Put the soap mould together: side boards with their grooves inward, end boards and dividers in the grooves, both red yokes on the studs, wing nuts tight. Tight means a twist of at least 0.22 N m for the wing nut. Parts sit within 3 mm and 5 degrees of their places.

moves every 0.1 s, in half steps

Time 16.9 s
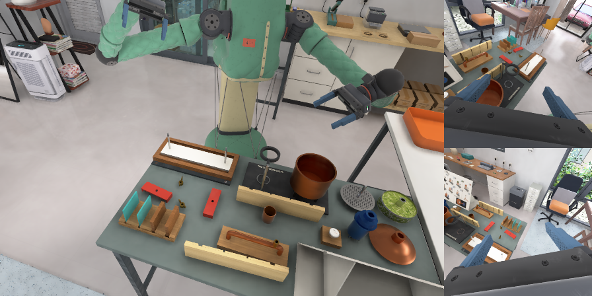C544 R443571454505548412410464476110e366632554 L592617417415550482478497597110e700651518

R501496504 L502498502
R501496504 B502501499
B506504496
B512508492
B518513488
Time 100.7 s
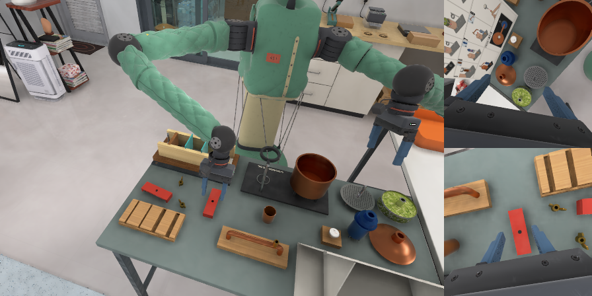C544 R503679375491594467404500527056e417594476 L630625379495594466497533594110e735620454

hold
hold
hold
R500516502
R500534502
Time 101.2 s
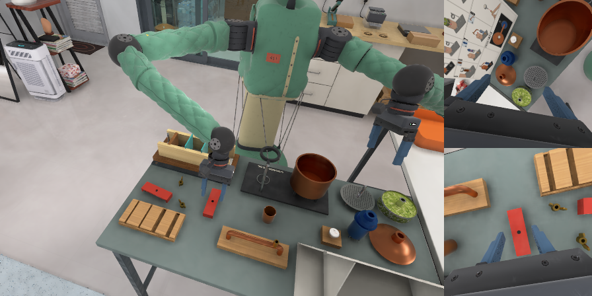C544 R502681375491594467404500527056e417594476 L630625379495594466497533594110e735619454

R500540502
R500532502
R500518502
hold
hold
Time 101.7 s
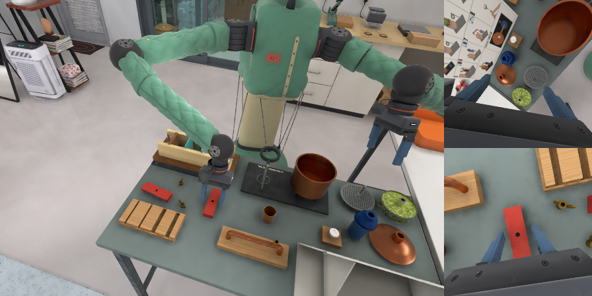C544 R502688376491594467404500527056e418598475 L629625379495594466497533594110e735619454

R500496502500500500460
R500496502500500498460
R500498502500500500460
R500498502500500500465
hold
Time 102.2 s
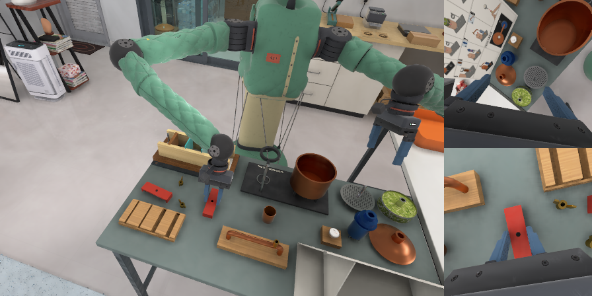C544 R502688376491594467404500527035e418598475 L629625379495594466497533594110e735619454

hold
R500472502
R501444504e505474497
R504418515
R506408525
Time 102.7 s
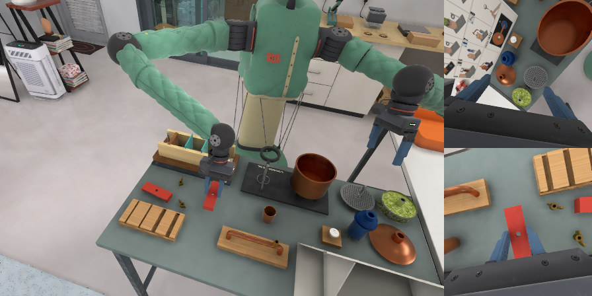C544 R503676377491594467404500527035e416593477 L629625379495594466497533594110e735619454

R511410542500502500500
R515418557
R516432572e488470522
R520446583
R525456592
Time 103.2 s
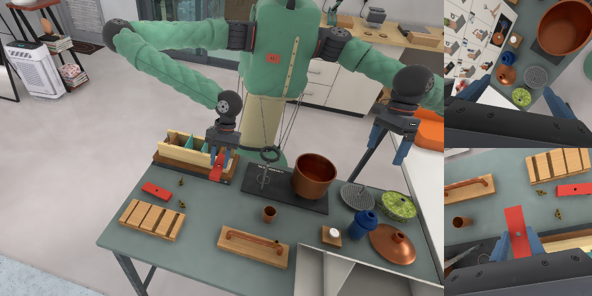C544 R507657395491594467404501528035e411585486 L629625379495594466497533594110e735620454

R524466595502502500500
R524472597e489490518
R523478591e491490515
R520496574500502500500e495500507
R515518555e498512500
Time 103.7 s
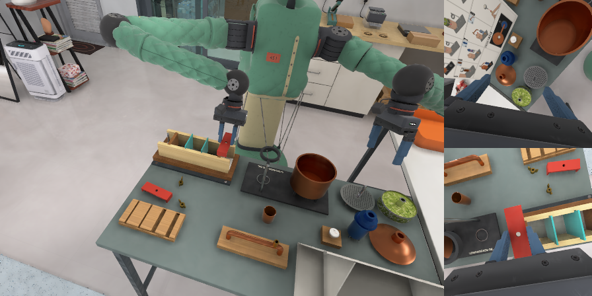C544 R513653418490594467404500529035e407583492 L630625380495594466497534594110e735619454

R507534532e503516492
R503538517
R501526506
R501508504
hold
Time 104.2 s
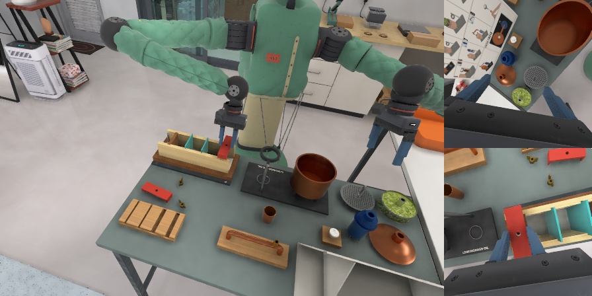C544 R514660421490594467404500529035e407586492 L629625379495594466497533594110e735620453

hold
hold
hold
R500500500
R502502500502500500500
R502504502
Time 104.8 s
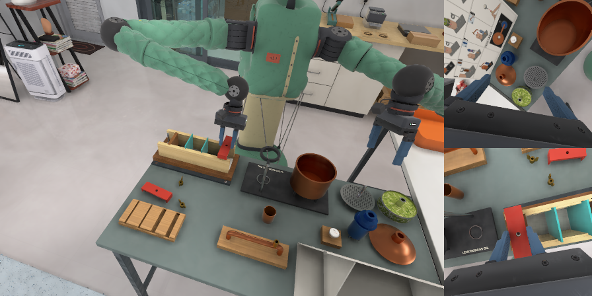C544 R514661421490594468404500529035e407586492 L629625379495594466497533594110e735620453

R500504502
R500504502
R500504502
R500504502
R500504502
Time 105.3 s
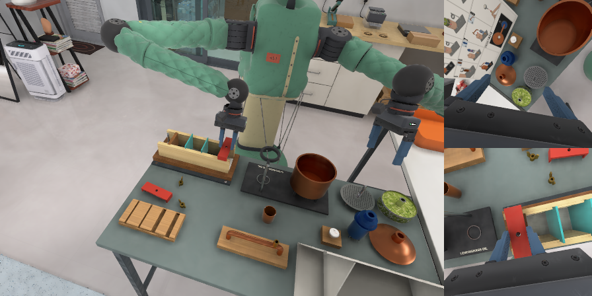C544 R514663421490594468404500529035e407587491 L629625379495594466497533594110e735620453

R502502502
hold
hold
R500496502
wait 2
R500510502
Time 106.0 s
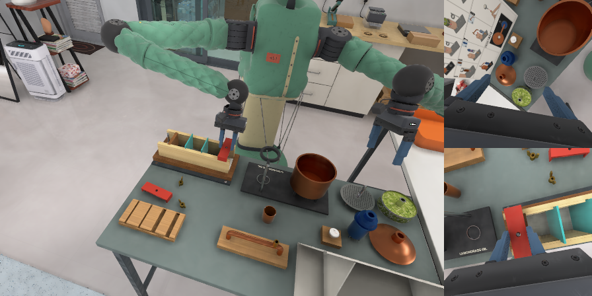C544 R514664421490594468404500529035e407587491 L629625379495594466497533594110e735620453

R500520502
R500518502
R502510502
R502502502
hold
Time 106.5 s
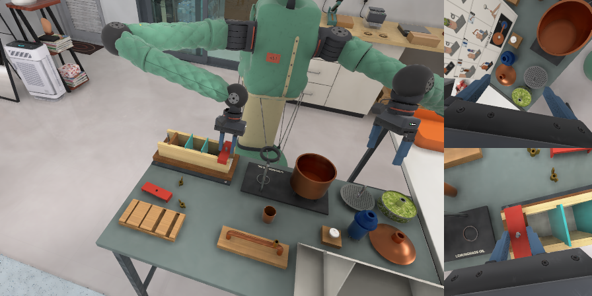C544 R514667421490594468404500529035e408589490 L629625379495594466497533594110e735620453

hold
R500498502500500500513
hold
hold
hold
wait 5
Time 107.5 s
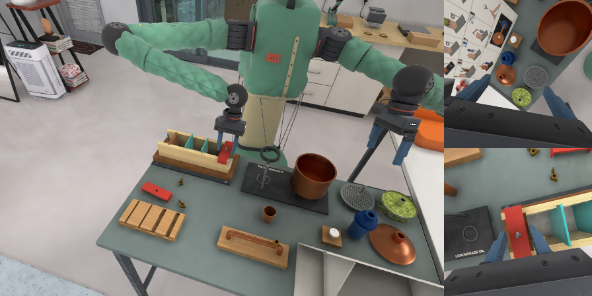C544 R514667421490594468404500529048e408590490 L629625379495594466497533594110e735620453

R500470500500498500508
R496444499500496500500e497478508
R481442491500488500500e488480522
R467456482500480500500e480486535
R454482474500470500500
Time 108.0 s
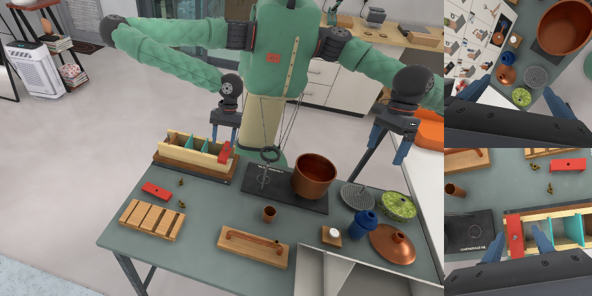C544 R510657418493594467402500521056e405585496 L630625380495594466497534594110e735620454

R447502469500464500500
R445516468500464500500
R445518468498464500500
R445516468498462500500
R444514470500462500500
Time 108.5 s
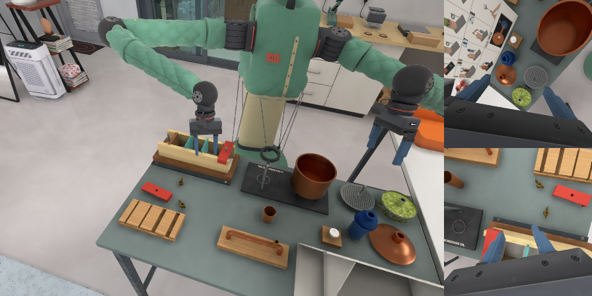C544 R494661408506594467402500483056e398591509 L629625379495594466497533594110e735620453

R444514470500462500500e490512521
R445516468498462500500e491508519
R445514468498464500500
R442516470500462500500
R444514470500462500500
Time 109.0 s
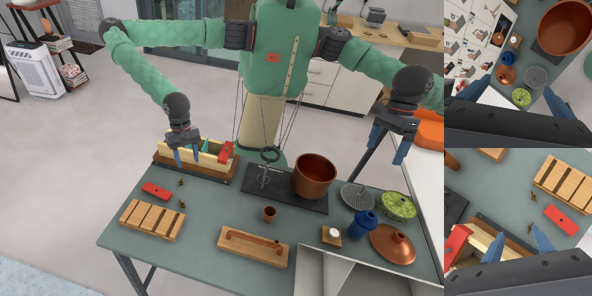C544 R478666400518594471414501450056e395594516 L629625379496594466497533594110e735619454

R444514470498462500500
R444514470498462500500
R444514470500462500500
R446516471500464500500
R444514470500462500500e511504471
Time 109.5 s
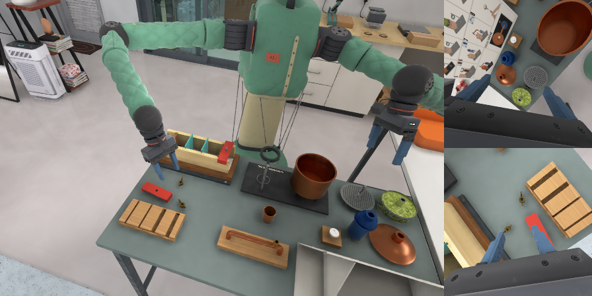C544 R462671391527594479436502423056e394597517 L629625379496594466497534594110e735619454

R444514472500462500500
R448516473498464502500
R463528481498474502500
R479538490500486500500
R490524496500494500500
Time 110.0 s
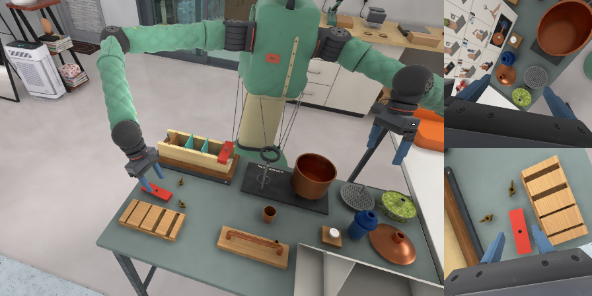C544 R451679386532594486456502410056e396600512 L629625379496594466497533594110e735620453

hold
R502496502
hold
hold
hold
R504494501
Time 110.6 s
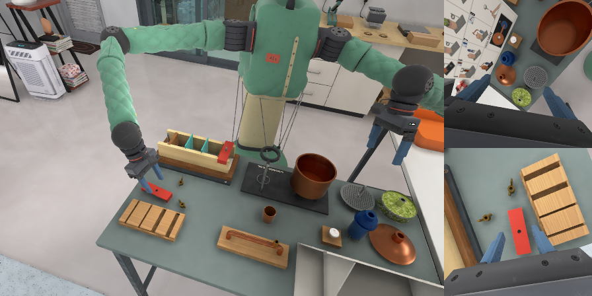C544 R451680386532594486456501410056e396600512 L629625379496594466497533594110e735620453

hold
R504494501
hold
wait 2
R502514502
R502532502500500502500
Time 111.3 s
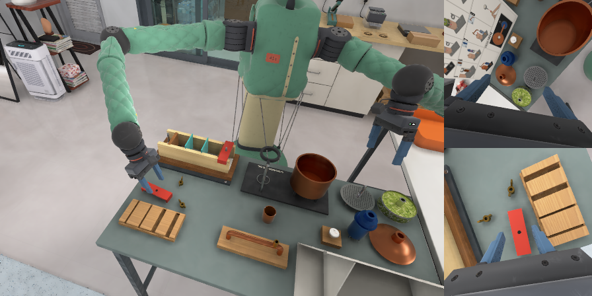C544 R452681385532594486456501410056e396601512 L629625380496594466497534594110e735620453

R502538502
R502532502
R502518502e507506483
Re507500485
hold
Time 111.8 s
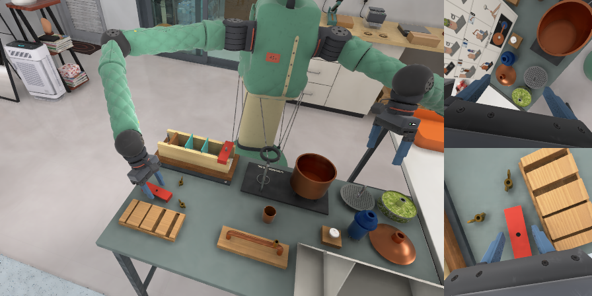C544 R452688386531594486456501410056e396602510 L629625379495594466497534594110e735619454

R502498502500500500460
R502496500500500500460
R502496500500500500460
R502496502500500502465
hold
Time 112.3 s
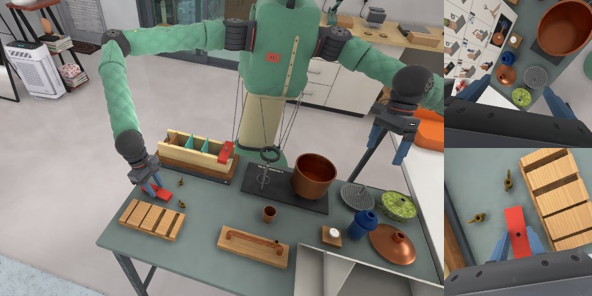C544 R452688385531594486456501410035e397602510 L629625379496594466497533594110e735619454

R502496502
hold
hold
R502470502
R503440505500502500500
R504416513500508500500
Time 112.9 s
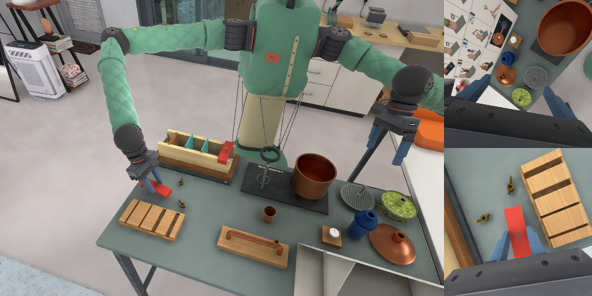C544 R452681386530594485455501411035e396601512 L629625379496594466497533594110e735619454

R505410521500514500500e495476515
R503418531498524500500e491476529 Le495504495
R505434541500532500500
R504454547500536500500
R506474550500536500500
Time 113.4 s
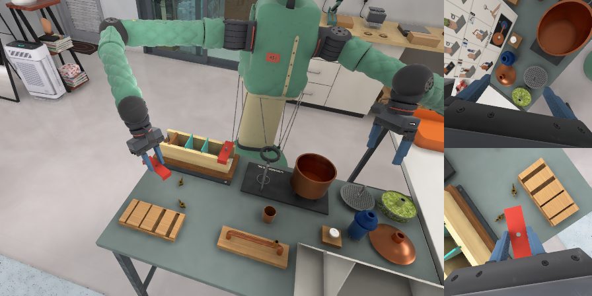C544 R453664396525594477433500425035e392596524 L629625380495594466497534594110e735619454

R506478548500536500500
R504480547500536500500
R504480547500536500500
R506480548500536500500
R506480550500536500500
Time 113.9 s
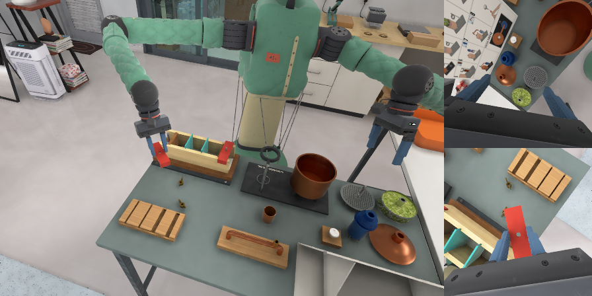C544 R454660408516594470412500452035e389597537 L629625379495594466497533594110e735619454

R504480549500536500500
R504480549500536500500
R504482549500536500500
R504482549500536500500
R504482549500536500500
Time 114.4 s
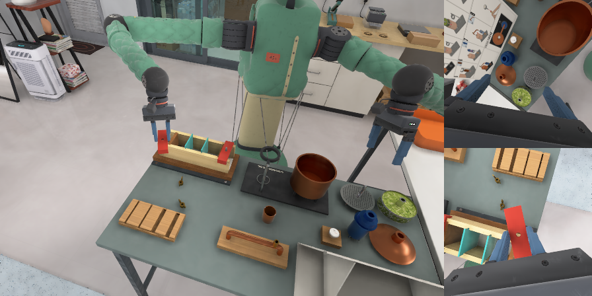C544 R454655421505594466401500485035e387600548 L629625379495594466497533594110e735619454

R506480550500538500500
R504480549500538500500
R503480551500536500500
R504484549502534500500
R505500543502530500500
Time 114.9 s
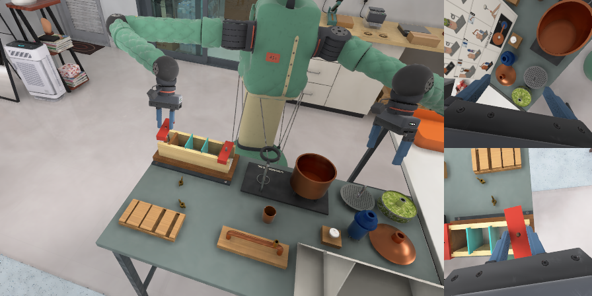C544 R455652434494594466402500519035e386601557 L629625380496594466497534594110e735619454

R504518535500526500500
R502534523500516500500
R502540513
R503526507500502500500
hold
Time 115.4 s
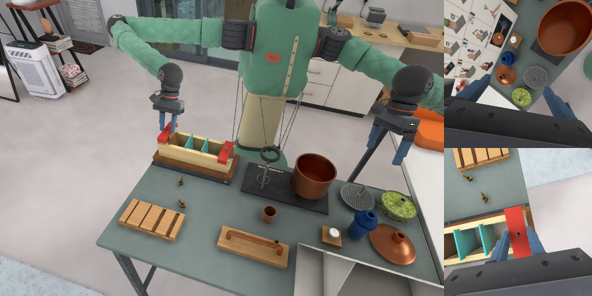C544 R455660438490594467404500529035e386603559 L629625379496594466497533594110e735619454

hold
hold
R502498500
R500502500502500500500
R500504500
R502502500
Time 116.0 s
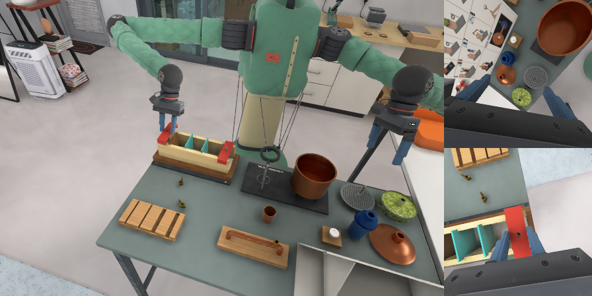C544 R455661438490594468404500529035e386603558 L629625379496594466497533594110e735619454

R502502502
R502502502
R502504502
R502504502
R502502502
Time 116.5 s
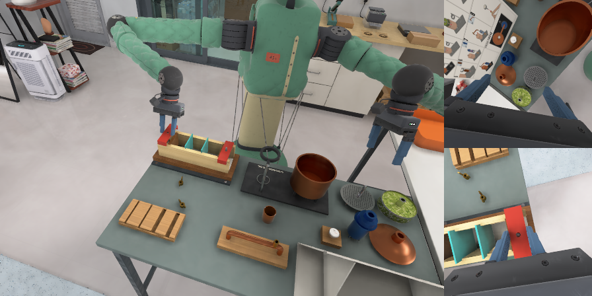C544 R455663438490594468404500529035e386603558 L629625379496594466497533594110e735619454

hold
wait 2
R502508502
R502520502
R502518502
R502508500
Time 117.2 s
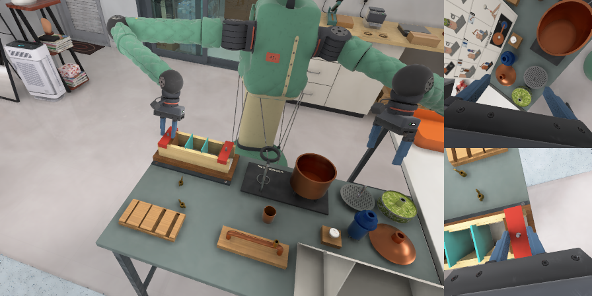C544 R455667438490594468404500529035e386604558 L629625379496594466497533594110e735619454

hold
hold
hold
R502496502500500500513
hold
hold
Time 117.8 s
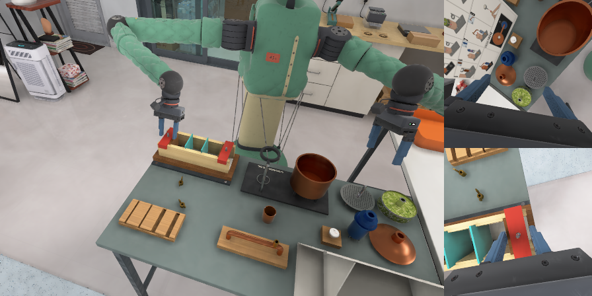C544 R455667438490594468404500529048e386604558 L629625379496594466497533594110e735619454

hold
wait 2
R502472498500500500494
R506450487502496498500
R518464456507488497500e505472434 Le495502495
R529490426511482498500
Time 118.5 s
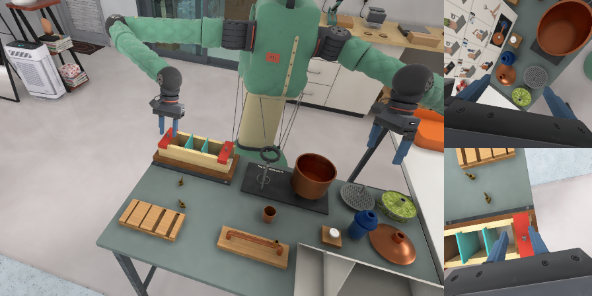C544 R457661432493595471403501523042e387601553 L629624380496594466497534594110e735619454

R537506405514478498500
R538516399514476498500
R535518402514476498500
R535514404514476498500e541472369
R537514403514474500500
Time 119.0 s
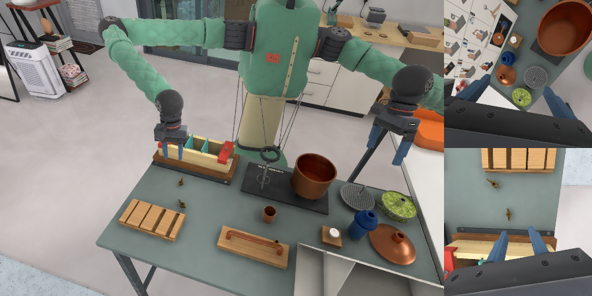C544 R466666405500599485400500501042e393593520 L629625379496594466497533594110e735619453

R535512401514474500500
R535516401514476500500
R535518402514476502500
R531528412511478504500e568504386
R527538424510480504500e566510400
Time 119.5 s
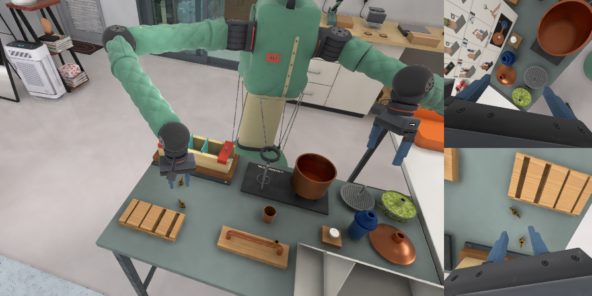C544 R474673378501600498402500479042e409591489 L629625379496594466497533594110e735619454

R516548454506488501500e549518429
R505550481502494500500e530528456
R501532496
R500510502
hold
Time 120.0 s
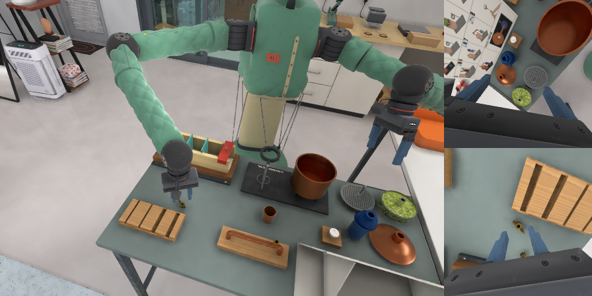C544 R476682373501600500403501474042e414595480 L629625380496594466497534594110e735619454

hold
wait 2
R500498502
R497498504
hold
hold
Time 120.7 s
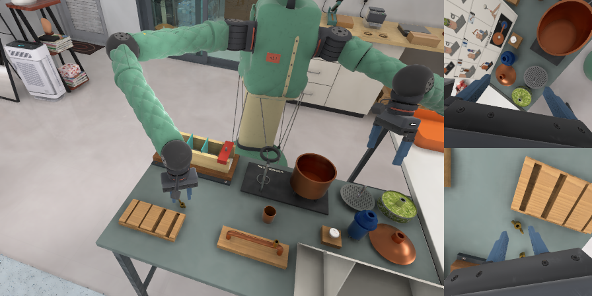C544 R476682374500600500403501474042e414595480 L629625379495594466497533594110e735619454

hold
R502518502500502502500
R502538502
R502546502500502500500
R500538500
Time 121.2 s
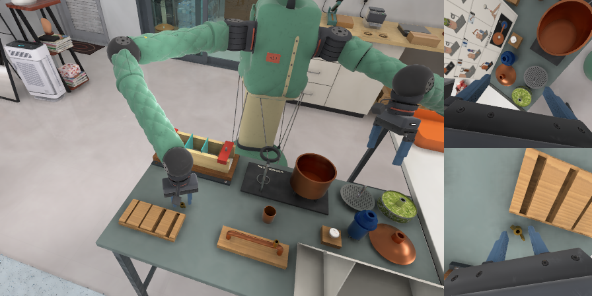C544 R476689374500600500403500476042e415598479 L629625379495594466497533594110e735619454

R500520502
hold
hold
R502496502500500500460
R502496502500500500460
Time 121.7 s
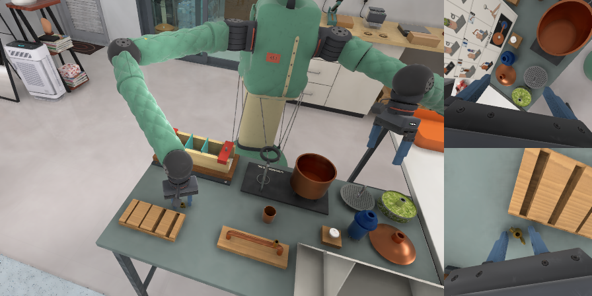C544 R476692374500600500403500476042e415599479 L629625380495594466497534594110e735619454

R502496502500500500460
R500496502500500500479
hold
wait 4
R503472505
R509446510500498500500e505482495
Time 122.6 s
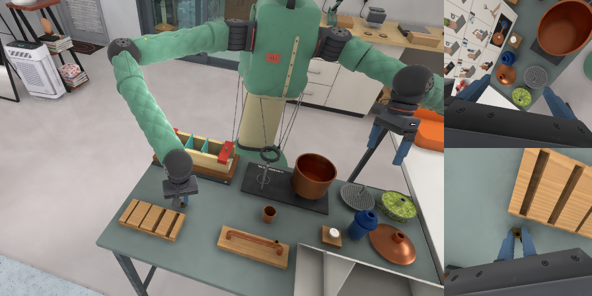C544 R476690374500600501403500476016e414598479 L629625379495594466497533594110e735619454

R522430526500492500500e499470504
R535430545500486500500
R548440561500482500500
R557448571500480500500
R558458575502478500500
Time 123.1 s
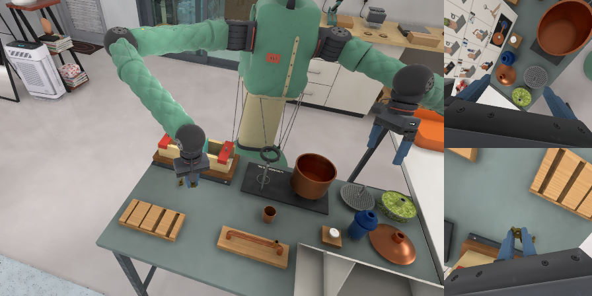C544 R486674386500600500407500463016e411591485 L629625380495594466497534594110e735619454

R562458578502476500500
R562460578500478498500e499484504
R560458575500478498500
R560456577502476500500
R560458577502476500500
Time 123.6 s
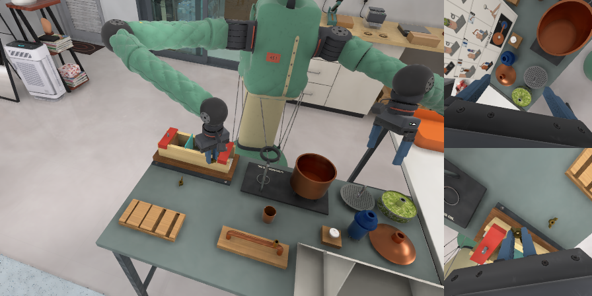C544 R502664406500600500417500444016e409586489 L629625380495594466497533594110e735619454

R560458575500478500500e507484493
R557466571502480500500e510486488
R540492549502486498500e511496486
R522516526500492498500
R508516512
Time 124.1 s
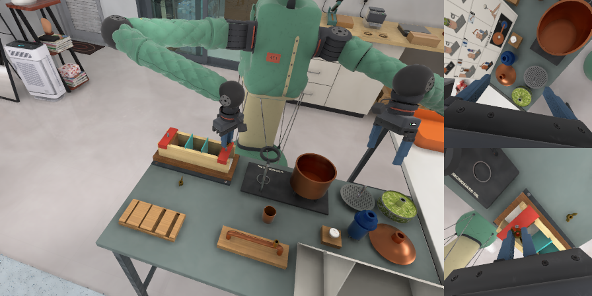C544 R514659421500600500427500432016e409584489 L630625379495594466497533594110e735619454

hold
hold
hold
R500498502500494502500
R500500502502488502500
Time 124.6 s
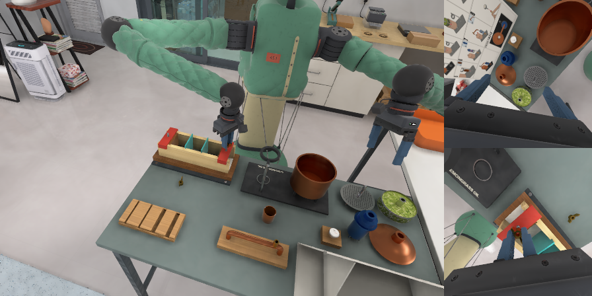C544 R514660421500600500428500431016e409584489 L629625380495594466497534594110e735619454

R500500502502486502500
R497498504500486502500
hold
R500498502500498500500
hold
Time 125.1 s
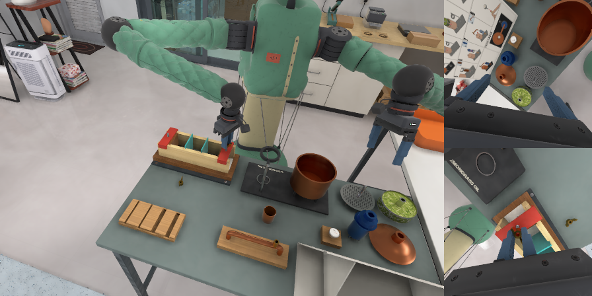C544 R514661422498600501435499424016e410584488 L629625379495594466497533594110e735619454

hold
R502500500498498498500
R502502500499498496500
R502504502
R500506502
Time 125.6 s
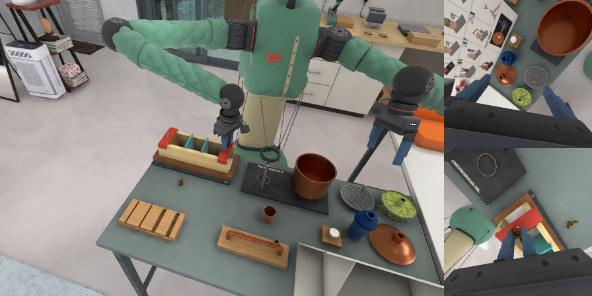C544 R514662421500600500435500424016e409585489 L629625379495594466497533594110e735619454

R500508502
R500508502
R502508502
R502508500500506500500
R500504502500540500500e506502491
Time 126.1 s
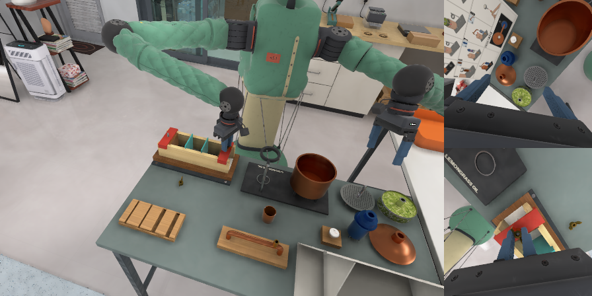C544 R514665421500600501434501425016e409587488 L629625379495594466497533594110e735619454

R500498502498576500500
R500496500498592500500e505500493
R500496500500594500500
R500496500500596500500e508500489
R500496500500594500500
